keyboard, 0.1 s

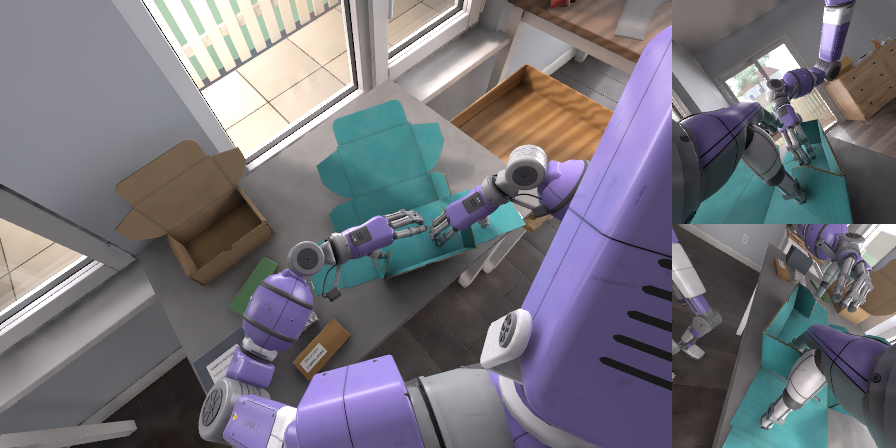R 192 776 341, 2 100 2, -96 3 -29, 96, tips 15 -12 123, 21 105 125, 4 107 125, -13 107 122. L 45 704 297, 58 78 24, -72 63 -29, 96, tips 15 10 123, 21 -106 124, 4 -107 125, -13 -107 122. Base. Camera 795, -13 89 44, 99 14 0

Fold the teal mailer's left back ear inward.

L> a13 r3 s5 thumb 0 1 0
